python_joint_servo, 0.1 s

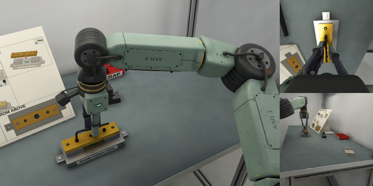R joints 42 111 -74 101 -68 94 -16, 696 129 81, 8 9 -99, -98 17 -6, 14. Torso joints 572. Base. Camera 235 284 587, 64 -43 -64, -57 -82 -2
arm.servo_j([0.728, 1.930, -1.296, 1.767, -1.188, 1.637, -0.278])
arm.gripper.move(0.014)
torso.move(0.572)
base.move(0.000, 0.000, 0.000)

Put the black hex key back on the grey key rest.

arm.servo_j([0.771, 1.922, -1.251, 1.908, -1.337, 1.585, -0.180])
